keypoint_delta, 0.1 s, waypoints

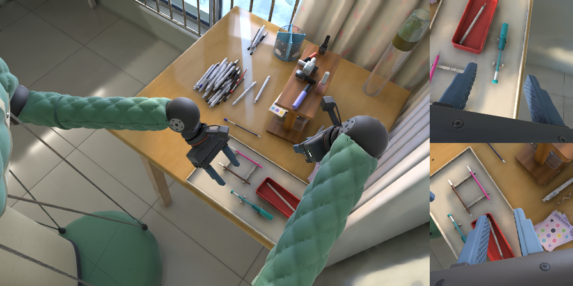R 237 702 387, -25 88 41, 86 0 52, 32. L 48 799 354, 57 71 -41, -59 0 -81, 60. Base. Camera 1682, 1 87 49, 100 -2 0

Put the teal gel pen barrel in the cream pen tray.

done
